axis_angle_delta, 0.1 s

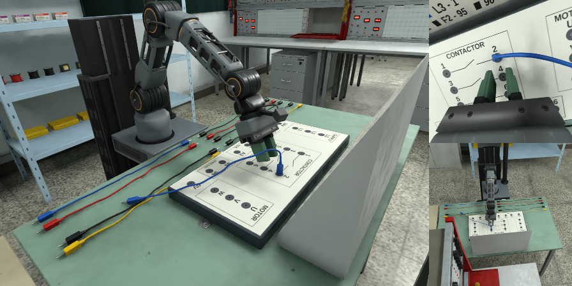R 608 -54 78, 44 -6 -90, -13 -99 0, 22. Base. Camera 906 -589 431, -59 66 -46, 76 64 -5

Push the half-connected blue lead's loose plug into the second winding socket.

position: -2.8 -1.3 0.6; rotation: 0.06 0.84 0.54 8.1; gripper: 2.8
base: 0.0 0.0 0.0
